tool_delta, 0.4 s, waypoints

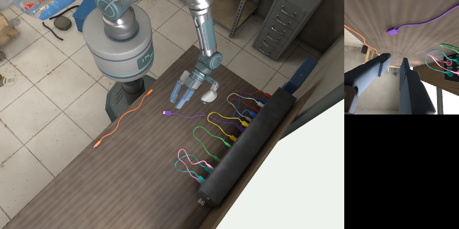R 39 957 443, -54 55 -64, 69 -14 -71, 26. Base. Camera 1067, 1 92 38, 100 -1 0

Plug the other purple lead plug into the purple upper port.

R492485512562494544500 B500500500
